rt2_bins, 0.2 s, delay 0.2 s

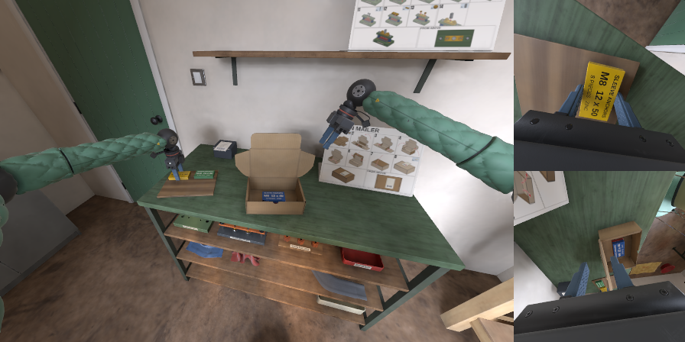R 805 -244 253, -4 41 -91, -100 -2 4, 41. L 861 448 25, 0 0 -100, 100 9 0, 55. Base. Head 3 35. Camera 153 5 570, 81 4 -58, 5 -100 0

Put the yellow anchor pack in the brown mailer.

0 128 128 128 128 128 128 161 127 127 161 128 128 128 140 128 128 128 128 128
